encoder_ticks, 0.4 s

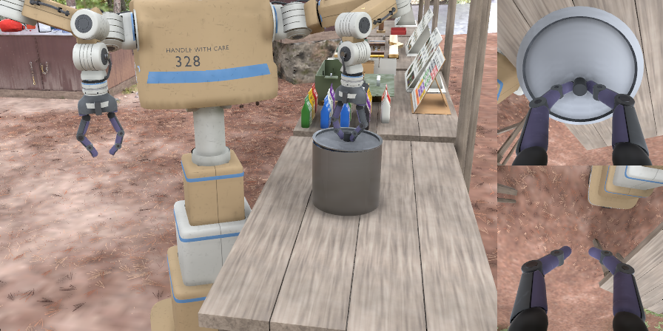R joints 123 45 -122 119 -72 16 65, 344 -315 251, 0 0 -100, -8 100 0, 27, tips 0 -22 146, 0 21 146. L joints 118 59 -122 127 -74 8 15, 292 354 207, -4 -3 -100, 76 64 -5, 16, tips 0 16 146, 0 -17 146. Torso joints 585. Base. Camera 1746 -229 722, -91 19 -36, 21 98 -3
3448,2564,659,3402,1225,2227,2790,27,0,-22,146,0,21,146,3387,2723,654,3499,1204,2140,2220,16,0,16,146,0,-17,146,585,0,0,2048

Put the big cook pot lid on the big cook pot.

3447,2564,658,3402,1226,2226,2790,27,0,-22,146,0,21,146,3388,2714,638,3528,1215,2098,2253,2,0,5,141,0,2,138,586,0,0,2048
